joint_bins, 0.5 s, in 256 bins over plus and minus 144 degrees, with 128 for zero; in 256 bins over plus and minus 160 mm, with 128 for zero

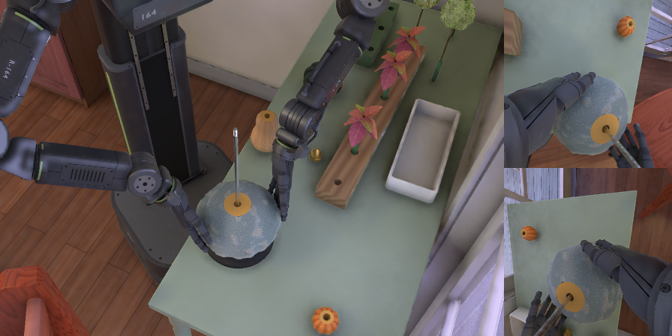R joints 49 56 -95 112 -149 30 -3, 437 -114 137, 33 88 -33, 23 -42 -88, 37, tips 54 76 72, 29 121 81, 5 130 85, -19 124 79, -40 102 72. L joints 59 34 -100 96 57 -30 149, 454 -24 137, -1 -95 -33, -36 -30 88, 37, tips 55 -76 72, 29 -121 81, 6 -130 84, -19 -124 79, -41 -103 71. Torso joints 808. Base. Camera 977 -411 1179, -47 33 -82, 57 82 0

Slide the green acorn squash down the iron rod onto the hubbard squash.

131 134 126 132 133 126 124 129 129 128 128 128 128 128 128 129 127 128 129 127 128 128 128 132 134 128 134 133 127 125 126 129 129 128 128 128 128 128 128 127 128 127 127 128 128 128 128 128 128 128
